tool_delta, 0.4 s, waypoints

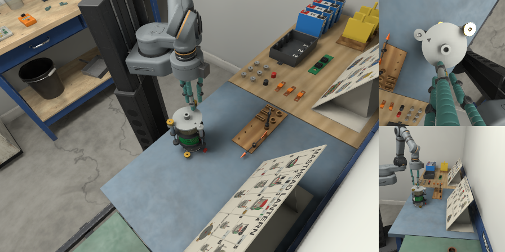R -63 647 617, 0 100 -1, -90 -1 -43, 35. Base. Camera 1667, -9 78 61, 99 12 0

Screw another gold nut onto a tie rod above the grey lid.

R501500500501500395500 B500500500
